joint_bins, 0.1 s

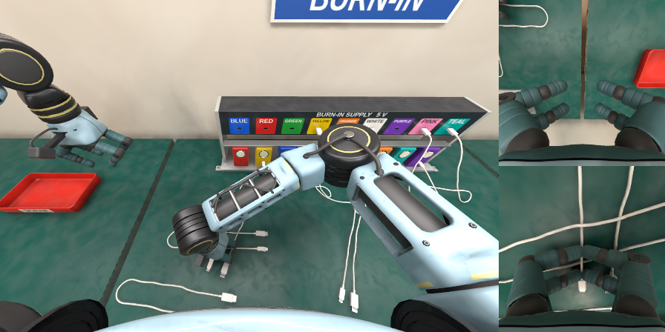R joints 88 -7 -107 108 79 -79 -135, 256 94 -4, 10 -3 -99, -30 -95 0, 0, tips 19 -5 111, 19 6 111, -19 7 110, -19 -7 110. L joints 134 77 -116 114 105 -101 -54, 400 347 211, 0 0 -100, -1 100 0, 34, tips 19 25 110, 19 -25 109, -19 -25 109, -19 25 110. Torso joints 626. Base. Head 0 50. Camera 130 2 521, 64 0 -77, 0 -100 0

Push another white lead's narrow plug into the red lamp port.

128 128 128 128 128 128 128 0 128 126 128 128 131 128 128 130 128 128 126 128 128 128 128 128 128 128 128 77 128 128 128 128 128 128 128 128 128 128 128 128 128 128 128 128 128 128
